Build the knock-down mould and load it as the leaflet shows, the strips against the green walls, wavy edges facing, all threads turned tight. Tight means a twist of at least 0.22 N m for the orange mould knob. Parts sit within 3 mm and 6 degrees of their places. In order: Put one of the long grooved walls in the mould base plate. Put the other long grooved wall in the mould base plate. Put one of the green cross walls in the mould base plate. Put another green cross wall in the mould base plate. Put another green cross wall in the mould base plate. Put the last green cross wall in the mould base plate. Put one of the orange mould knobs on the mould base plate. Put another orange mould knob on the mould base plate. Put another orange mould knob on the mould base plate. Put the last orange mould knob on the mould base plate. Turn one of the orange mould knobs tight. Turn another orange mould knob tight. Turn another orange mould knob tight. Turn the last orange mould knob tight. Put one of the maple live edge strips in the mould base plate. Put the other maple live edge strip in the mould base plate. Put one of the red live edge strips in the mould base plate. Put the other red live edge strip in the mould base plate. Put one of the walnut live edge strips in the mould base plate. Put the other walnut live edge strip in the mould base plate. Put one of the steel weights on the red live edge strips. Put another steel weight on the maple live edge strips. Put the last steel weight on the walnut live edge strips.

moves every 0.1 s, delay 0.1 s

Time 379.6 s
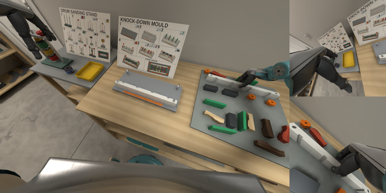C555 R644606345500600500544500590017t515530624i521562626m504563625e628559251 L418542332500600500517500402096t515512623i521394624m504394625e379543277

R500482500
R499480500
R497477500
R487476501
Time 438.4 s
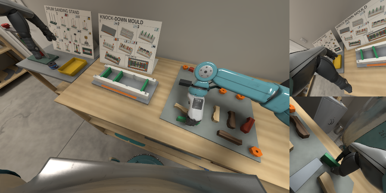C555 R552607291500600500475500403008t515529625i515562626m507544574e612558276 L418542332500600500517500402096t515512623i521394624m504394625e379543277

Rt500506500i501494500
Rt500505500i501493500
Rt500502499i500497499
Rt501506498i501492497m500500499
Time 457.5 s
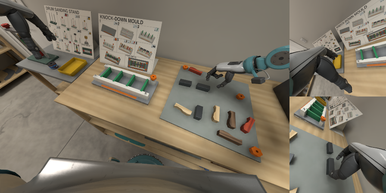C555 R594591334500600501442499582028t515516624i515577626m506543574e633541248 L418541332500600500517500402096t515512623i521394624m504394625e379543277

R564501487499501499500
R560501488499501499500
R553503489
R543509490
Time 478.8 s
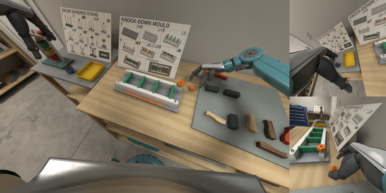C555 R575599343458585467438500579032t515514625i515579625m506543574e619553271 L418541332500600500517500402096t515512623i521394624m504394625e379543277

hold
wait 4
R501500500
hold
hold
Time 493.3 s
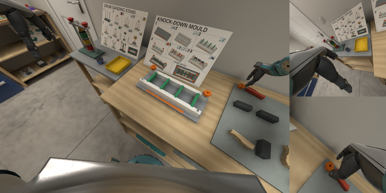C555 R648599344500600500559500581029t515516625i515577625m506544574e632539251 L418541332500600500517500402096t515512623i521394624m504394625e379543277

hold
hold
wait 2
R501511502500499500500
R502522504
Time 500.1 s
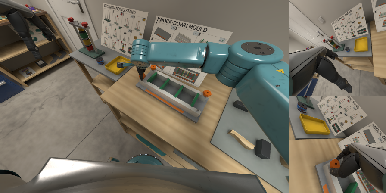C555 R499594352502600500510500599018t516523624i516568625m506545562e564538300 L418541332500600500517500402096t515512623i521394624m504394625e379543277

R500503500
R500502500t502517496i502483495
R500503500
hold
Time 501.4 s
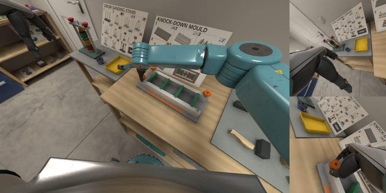C555 R499596352502600500510500599021t515521625i516570626m506545562e564539300 L418541332500600500517500402096t515512623i521394624m504394625e379543277

R500494500t500494500i500507500m500499504
R501490500t500496500i500506500m500498507
R505488499m500499508
R510490498m500500506
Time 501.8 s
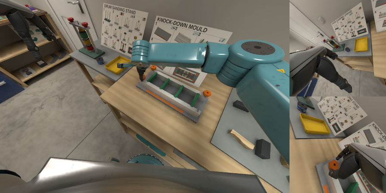C555 R499594352502600500510499599028t515517625i516576626m506544566e564538301 L418541332500600500517500402096t515512623i521394624m504394625e379543277

R519493497500498500500m500500505
R528496496500495500500
R538498495500492500500e542495493
R545499493499490500500e550495488
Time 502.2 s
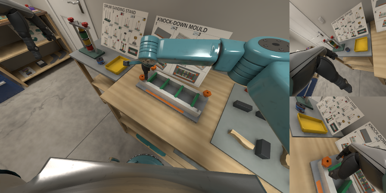C555 R507591351502600501507499600029t515516625i516577626m506543573e573536300 L418541332500600500517500402096t515512623i521394624m504394625e379543277

R553500492499488500500e558497481
R559500491499485500500e562499473
R563500491499482501500e564499464
R564500490500481501500e560499458
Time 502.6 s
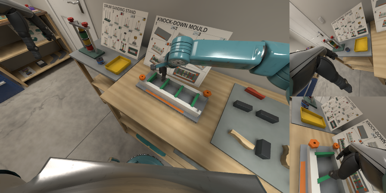C555 R528590347502600501489500599029t515516625i516577626m506543574e597534291 L418541332500600500517500402096t515512623i521394624m504394625e379543277

R565500490500480500500i499500500
R565500490499480500500
R566500491499480500500
R566500491499480500500
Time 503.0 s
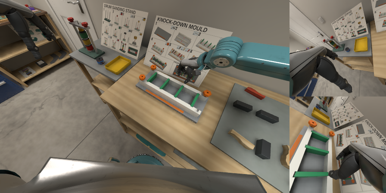C555 R555590343501600501461500592029t515516625i515577626m506543574e620534272 L418541332500600500517500402096t515512623i521394624m504394625e379543277

R565500491500480500500
R563500491500481500500
R559501491499484500500
R553500492499486500500e506500486
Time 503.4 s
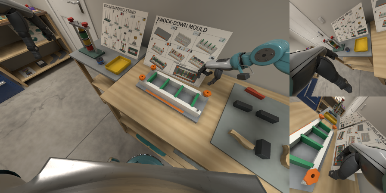C555 R583590338500600500437500578029t515516625i515577626m506543574e630536256 L418541332500600500517500402096t515512623i521394624m504394625e379543277

R545500493500489499500
R537500494500491499500
R529501496500494500500
R522500497500496500500
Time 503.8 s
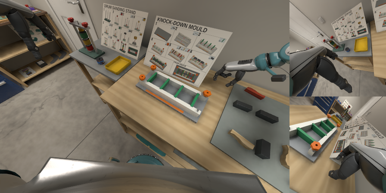C555 R603590335500600500425500566029t515516625i515577626m506543574e632537251 L418541332500600500517500402096t515512623i521394624m504394625e379543277

R512500498
R504500499499499499500
hold
hold
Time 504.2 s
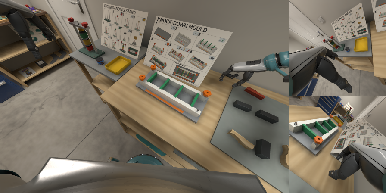C555 R609590334500600500422500563029t515516625i515577626m506543574e632537251 L418541332500600500517500402096t515512623i521394624m504394625e379543277

hold
B499500494
B497500483
B495501472
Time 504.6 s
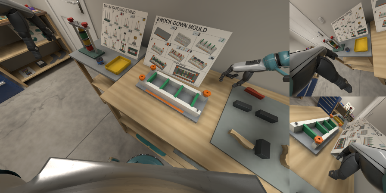C555 R609590334500600499422500563029t515516625i515577626m506543574e632537251 L418541332500600500517500402096t515512623i521394624m504394625e379543277

B493502461
B492502451
B491502442
B489502435
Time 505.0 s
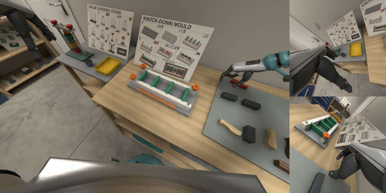C555 R609590334500600499422500563029t515516625i515577626m506543574e632537251 L418541332500600500517500402096t515512623i521394624m504394625e379543277

B488502430
B488503426
B487503424
B487503423
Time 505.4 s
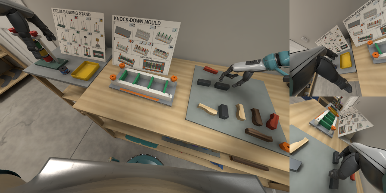C555 R609590334500600500422500563029t515516625i515577626m506543574e632537251 L417541332500600500517500402096t515512623i521394624m504394625e379543277

B488503425
B488503429
B489502434
B490502440
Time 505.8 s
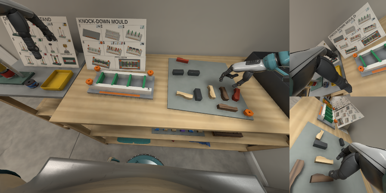C555 R609590334500600500422500563029t515516625i515577626m506543574e632537251 L418541332500600500517500402096t515512623i521394624m504394625e379543277

B492502449
B493501459
B495501469
B497501480
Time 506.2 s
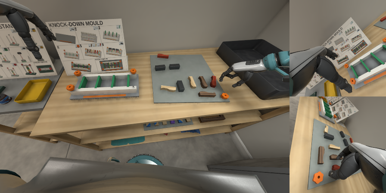C555 R609590334500600500422500563029t515516625i515577626m506543574e632537251 L418541332500600500517500402096t515512623i521394624m504394625e379543277

B499500491
hold
hold
hold
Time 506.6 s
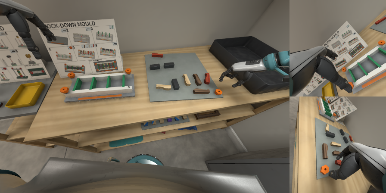C555 R609590334500600500422500563029t515516625i515577626m506543574e632537251 L418541332500600500517500402096t515512623i521394624m504394625e379543277

hold
R500509500
R500519500
R500527499
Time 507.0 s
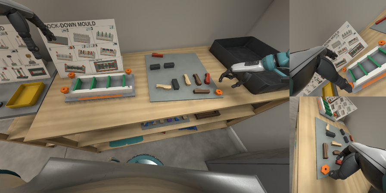C555 R609593334500600499422500563029t515516625i515577626m506543574e632538251 L418541332500600500517500402096t515512623i521394624m504394625e379543277

R500528499
R500527499
R500524500501501500500
R501520500
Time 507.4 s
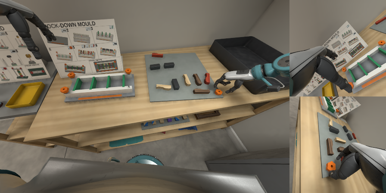C555 R609604334500600499422500563029t515516625i515577626m506543574e631541252 L418541332500600500517500402096t515512623i521394624m504394625e379543277

R501515500
R500508500
hold
hold
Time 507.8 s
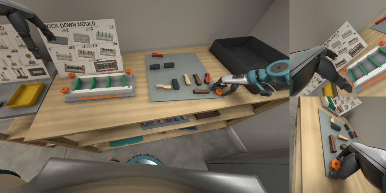C555 R609610334500600500423500563029t515516625i515577626m506543574e631544252 L418541332500600500517500402096t515512623i521394624m504394625e379543277

hold
Rt500505500i500494500
hold
Rt500505500i501494500
Rt500505500i500494500
Rt500504500
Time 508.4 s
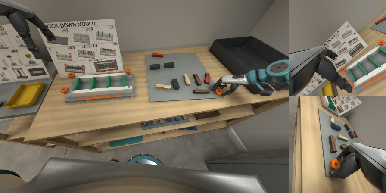C555 R609609334500600500423500564022t515520625i515572626m506543574e631544252 L418541332500600500517500402096t515512623i521394624m504394625e379543277

Rt500501500i500498500
Rt501514497i502485496m500500499
Rt502526492i504473491m500500497
R500497500t502528491i504473490
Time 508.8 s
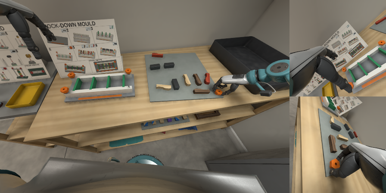C555 R609609334500600500423500564018t515523625i515568625m507543573e631544252 L418541332500600500517500402096t515512623i521394624m504394625e379543277

R500490500t502526492i504475491m500500497
R500485500t502522494i504477493m500500497
R500485500t501519495i503480494m500500497
R499483500t501517496i503482495m500500497
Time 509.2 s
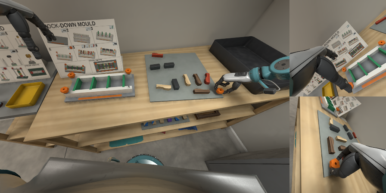C555 R609605334500600500423500564017t516524624i515568625m507543569e631543252 L418541332500600500517500402096t515512623i521394624m504394625e379543277

R499479500t500514497i502485496m500500497
R494475498t500512497i502487497m500500497e502489498
R486471497500499500500t501511497i501488497m500500497
R474474495t501511498i501489498
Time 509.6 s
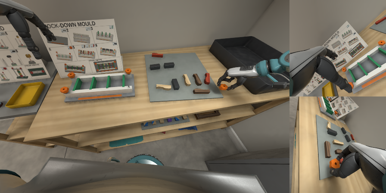C555 R607596334500600500423500563017t515523624i515568626m507543565e632539251 L417541332500600500517500402096t515512623i521394624m504394625e379543277

R460481493t501512498i501488497m500501498
R448490490499499500500t501516497i502484496
R440496488t501515497i502485496m500501499
R436499488500499501500t501513497i502487496e496497511
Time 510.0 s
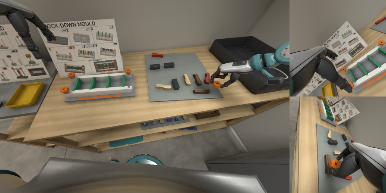C555 R589589330501600500422501562018t515523625i515568626m507544563e632537250 L418541332500600500517500402096t515512623i521394624m504394625e379543277

R436500487500499501500t501511498i502488497e493496517
R436500487500498501500t501510498i502490498e490497522
R437500487t501512497i502488497e487498526
R440500488t501513497e484498529
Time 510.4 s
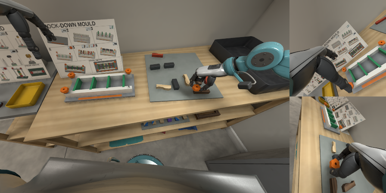C555 R562589325500600500421500561018t515523625i515568626m507545563e630536257 L418542332500600500517500402096t515512623i521394624m504394625e379543277

R445500489500499501500e482498530
R452499491t501514497i502485496
R460500492t501515497i502484496
R467499493
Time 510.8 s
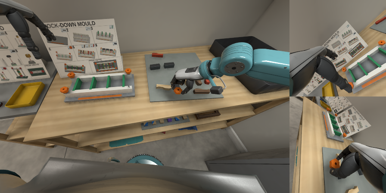C555 R539588321500600500420500560018t515523624i515568626m507545563e622535269 L418541332500600500517500402096t515512623i521394624m504394625e379543277

R475500494
R483500497
Rt501514497i501487497
Rt501513497i501488497
